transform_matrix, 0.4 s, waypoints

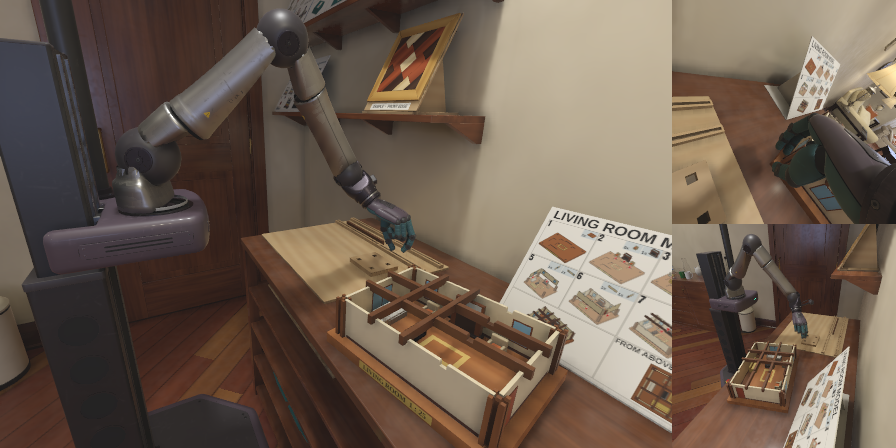R 610 -135 126, 10 -14 -98, 57 -80 17, 17, tips 15 31 125, 24 63 125, 6 63 126, -10 40 66, -22 39 60. Base. Camera 71 -766 460, 46 83 -32, 88 -48 2
matrix: 0.814 0.572 0.099 0.610 0.581 -0.801 -0.143 -0.135 -0.003 0.174 -0.985 0.126; gripper: 0.017; thumb: 0.015 0.031 0.125; index: 0.024 0.063 0.125; middle: 0.006 0.063 0.126; ring: -0.010 0.040 0.066; little: -0.022 0.039 0.060
base: 0.000 0.000 0.000

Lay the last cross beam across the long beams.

matrix: 0.525 0.847 0.085 0.671 0.851 -0.522 -0.056 0.022 -0.003 0.102 -0.995 0.104; thumb: 0.015 0.031 0.124; ring: -0.010 0.041 0.066; little: -0.021 0.039 0.060
